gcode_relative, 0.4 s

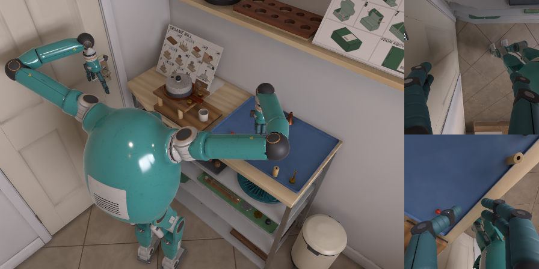R 341 -421 170, 1 1 -100, -89 -45 -1, 32, tips 0 -25 145, 12 24 146, -12 24 147. L 251 378 239, 0 -1 -100, -35 -94 1, 126, tips 0 75 145, 12 -74 147, -12 -74 147. Base. Camera -657 -621 1198, 62 30 -73, 43 -90 0

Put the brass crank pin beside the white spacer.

T1 G91 G1 X-36.1 Y-106.9 Z-20.0 A0.1 B0.0 C14.7 S32.1
